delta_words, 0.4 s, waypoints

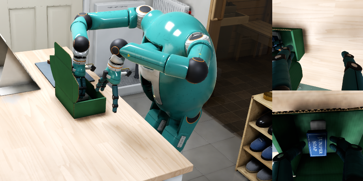R -217 856 1667, -9 99 -5, 50 0 -86, 65, tips 0 -42 146, 12 40 147, -12 41 147. L -61 766 1452, -16 98 9, 47 16 -87, 126, tips 0 75 145, 12 -74 147, -12 -74 146. Base. Camera 900, 3 44 89, 100 -7 0

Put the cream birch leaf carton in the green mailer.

R up 13 open 2t500499500i500501500m500501500 L right 0t500500500i500500500m500500500 B500500500
